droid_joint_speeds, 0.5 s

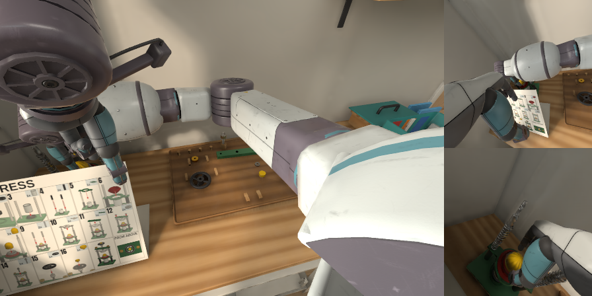R joints 100 36 -79 96 42 -84 77, 841 -130 165, 0 0 -100, 95 -32 0, 36, tips 21 19 153, 21 97 154, 9 54 92. L joints 139 16 -91 128 77 -95 111, 499 -132 386, 0 1 -100, -100 0 0, 46, tips 21 -12 153, 21 -103 155, 8 -54 93. Torso joints 455. Base. Head -52 42. Camera 181 -66 639, 46 -59 -66, -79 -62 0

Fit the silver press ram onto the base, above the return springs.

[-0.02, 0.00, 0.00, -0.01, -0.02, 0.02, 0.01, 0.80, 0.002, 0.013, 0.000, 0.003, -0.016, 0.000, 0.000, 0.000, 0.000, 0.00, 0.00, 0.00, 0.00, 0.00, 0.00, 0.00, 0.61, 0.000, 0.000, 0.000, 0.000, 0.000, 0.000, 0.000, 0.000, 0.000, 0.000, 0.000, 0.000, 0.000, 0.00, 0.00]
